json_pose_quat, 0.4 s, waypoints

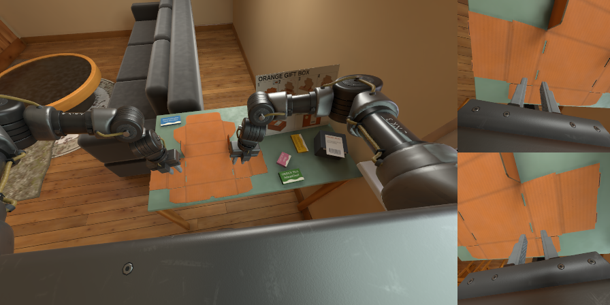R 457 -85 83, 0 17 -98, 5 -98 -17, 29. L 440 183 84, 1 -17 -99, 6 -98 17, 27. Base. Head -6 58. Camera 119 -7 706, 53 -5 -85, -10 -99 0
{"right": {"position": [0.457, -0.085, 0.083], "rotation": [0.087, -0.996, -0.026, -0.002], "gripper": 0.029}, "left": {"position": [0.440, 0.183, 0.084], "rotation": [0.086, 0.996, 0.028, 0.005], "gripper": 0.027}, "base": [0.000, 0.000, 0.000], "head": [-0.103, 1.013]}

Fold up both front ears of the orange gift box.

{"right": {"position": [0.396, -0.134, 0.070], "rotation": [0.050, -0.998, -0.029, 0.000]}, "left": {"position": [0.375, 0.225, 0.070], "rotation": [0.050, 0.998, 0.027, 0.003]}}
